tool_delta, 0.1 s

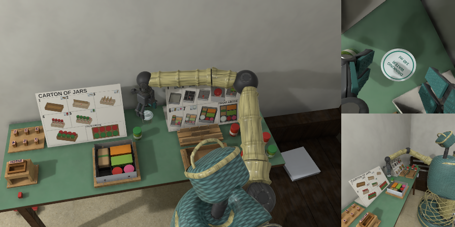R -90 1322 1115, 0 100 -1, 62 0 78, 87. Camera 2204, 2 77 64, 100 -3 0

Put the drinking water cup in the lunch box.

R500500508500500500500
